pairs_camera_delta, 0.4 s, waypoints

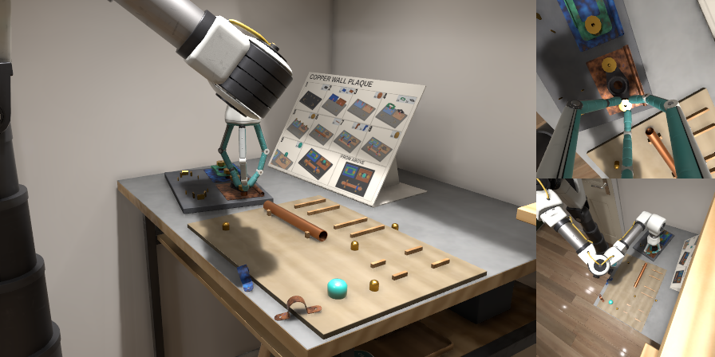R -56 13 1191, 0 95 30, 85 15 -50, 18, tips 0 -16 199, 14 5 199, -11 11 199. Base. Camera 406, -1 -96 -29

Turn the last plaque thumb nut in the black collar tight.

position x=+0 y=-1 z=-1 rotation rx=+0.1 ry=+24.4 rz=+7.6 grip=+1 thumb thumb_x=+0 thumb_y=+0 thumb_z=+0 index index_x=+0 index_y=+1 index_z=+0 middle middle_x=-3 middle_y=-1 middle_z=+0 | base forward=+0 left=+0 turn_left=+0.0
